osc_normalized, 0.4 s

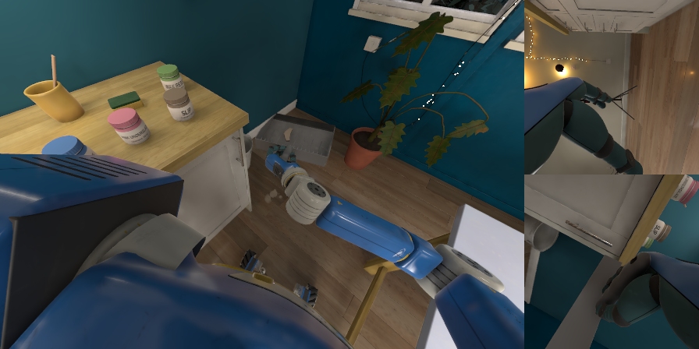R 477 141 882, 94 4 -33, -5 100 0, 17, tips 16 31 124, 22 62 125, 4 63 125. L -220 219 509, -54 -52 -66, 81 -53 -25, 96, tips 15 12 123, 21 -106 124, 4 -106 125. Base. Camera 114 35 1293, 51 27 -82, 47 -88 0

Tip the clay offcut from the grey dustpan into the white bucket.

[0.000, 0.000, 0.000, 0.000, 0.000, 0.000, 0.97, 0.000, 0.000, 0.000, 0.000, 0.000, 0.000, 0.000, 0.000, 0.000, 0.002, -0.001, 0.001, 0.000, 0.000, 0.000, -1.00, 0.000, 0.000, 0.000, 0.000, 0.000, 0.000, 0.000, 0.000, 0.000, 0.795, 0.017, 0.057]
